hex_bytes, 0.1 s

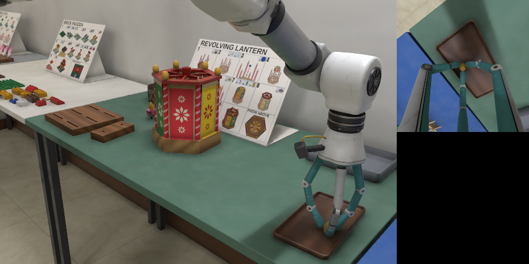R 256 429 611, 0 100 0, 24 0 97, 15, tips 0 -14 199, 12 7 199, -12 7 199. Base. Camera 448, 0 36 93, 100 -1 0

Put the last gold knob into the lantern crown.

80F80A7B4800800800FFD800800800800800800800800800800800800
